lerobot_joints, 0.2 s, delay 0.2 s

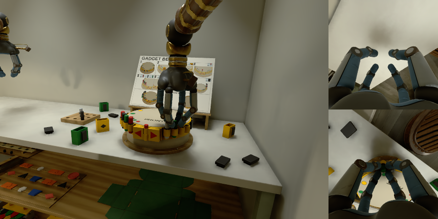R joints 97 67 -122 114 54 -74 -48, 424 -491 121, -1 -1 -100, 23 97 -1, 24, tips 0 -22 179, 23 0 178, 0 21 179, -21 -1 179. L joints 12 27 20 90 -10 -115 56, 640 518 216, 0 0 -100, 0 -100 0, 50, tips 0 35 179, 34 0 178, 0 -35 179, -35 0 179. Torso joints 612. Base. Camera -139 -578 303, 95 21 -25, 23 -97 4
{"right_j1.pos": 97.0, "right_j2.pos": 67.2, "right_j3.pos": -122.0, "right_j4.pos": 114.2, "right_j5.pos": 54.1, "right_j6.pos": -73.8, "right_j7.pos": -47.6, "right_grip.pos": 12, "right_thumb_x.pos": 0.0, "right_thumb_y.pos": -22.0, "right_thumb_z.pos": 178.7, "right_index_x.pos": 22.9, "right_index_y.pos": -0.4, "right_index_z.pos": 178.5, "right_middle_x.pos": 0.3, "right_middle_y.pos": 21.4, "right_middle_z.pos": 179.2, "right_ring_x.pos": -21.3, "right_ring_y.pos": -0.5, "right_ring_z.pos": 178.7, "left_j1.pos": 12.2, "left_j2.pos": 27.1, "left_j3.pos": 19.8, "left_j4.pos": 90.1, "left_j5.pos": -9.8, "left_j6.pos": -115.5, "left_j7.pos": 55.8, "left_grip.pos": 25, "left_thumb_x.pos": 0.0, "left_thumb_y.pos": 34.6, "left_thumb_z.pos": 178.9, "left_index_x.pos": 34.4, "left_index_y.pos": 0.0, "left_index_z.pos": 178.3, "left_middle_x.pos": 0.0, "left_middle_y.pos": -34.6, "left_middle_z.pos": 178.7, "left_ring_x.pos": -34.8, "left_ring_y.pos": 0.0, "left_ring_z.pos": 178.7, "t1.pos": 612.3, "forward.pos": 0.0, "left.pos": 0.0, "turn_left.pos": 0.0}

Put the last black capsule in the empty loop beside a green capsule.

{"right_j1.pos": 97.1, "right_j2.pos": 68.2, "right_j3.pos": -120.8, "right_j4.pos": 116.2, "right_j5.pos": 55.2, "right_j6.pos": -75.2, "right_j7.pos": -46.8, "right_grip.pos": 13, "right_thumb_x.pos": 0.0, "right_thumb_y.pos": -22.4, "right_thumb_z.pos": 178.8, "right_index_x.pos": 22.5, "right_index_y.pos": -0.4, "right_index_z.pos": 179.2, "right_middle_x.pos": 0.3, "right_middle_y.pos": 22.3, "right_middle_z.pos": 179.4, "right_ring_x.pos": -22.7, "right_ring_y.pos": -0.5, "right_ring_z.pos": 179.0, "left_j1.pos": 12.2, "left_j2.pos": 27.1, "left_j3.pos": 19.8, "left_j4.pos": 90.1, "left_j5.pos": -9.8, "left_j6.pos": -115.5, "left_j7.pos": 55.8, "left_grip.pos": 26, "left_thumb_x.pos": 0.0, "left_thumb_y.pos": 34.6, "left_thumb_z.pos": 178.9, "left_index_x.pos": 34.7, "left_index_y.pos": 0.0, "left_index_z.pos": 178.5, "left_middle_x.pos": 0.0, "left_middle_y.pos": -34.9, "left_middle_z.pos": 178.4, "left_ring_x.pos": -35.1, "left_ring_y.pos": 0.0, "left_ring_z.pos": 178.5, "t1.pos": 612.4, "forward.pos": 0.0, "left.pos": -0.1, "turn_left.pos": 0.0}
